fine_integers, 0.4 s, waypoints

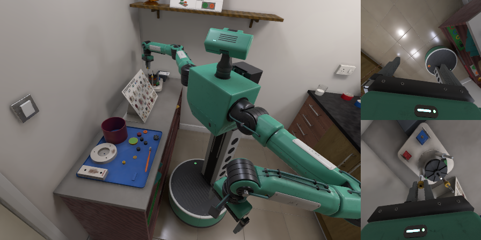R 47 -977 212, 1 0 -100, -42 91 0, 17. L 389 448 313, 0 0 -100, 0 -100 0, 110. Base. Camera 675 564 900, -44 -64 -63, -85 52 7
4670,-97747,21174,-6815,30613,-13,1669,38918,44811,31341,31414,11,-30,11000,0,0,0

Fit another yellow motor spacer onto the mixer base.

4719,-97777,20609,-6822,30614,34,0,38924,44764,31356,31410,11,-42,11000,8,3,2
